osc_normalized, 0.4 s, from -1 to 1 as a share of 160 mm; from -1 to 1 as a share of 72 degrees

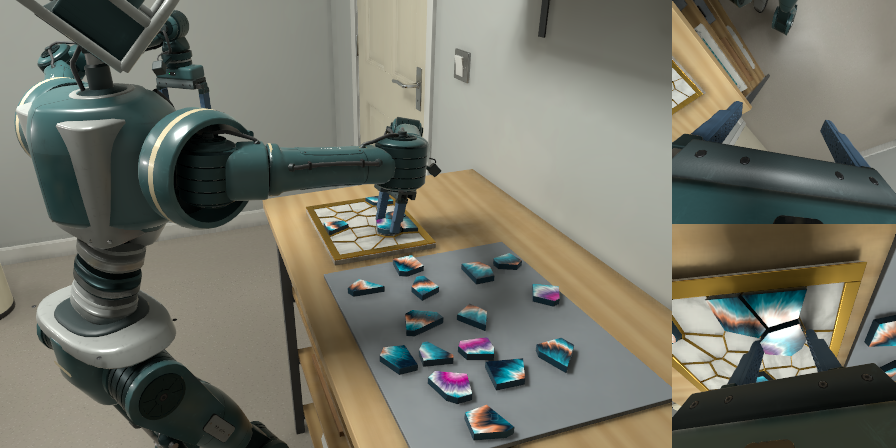R 525 -215 41, -19 9 -98, -44 -90 0, 60. L 354 254 258, 0 0 -100, -23 97 0, 110. Base. Camera -420 -891 619, 67 59 -45, 65 -76 -4

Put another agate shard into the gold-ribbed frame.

[0.001, 0.000, -0.030, 0.003, -0.002, 0.000, -0.03, 0.000, 0.000, 0.000, 0.000, 0.000, 0.000, -1.00, 0.000, 0.000, 0.000]
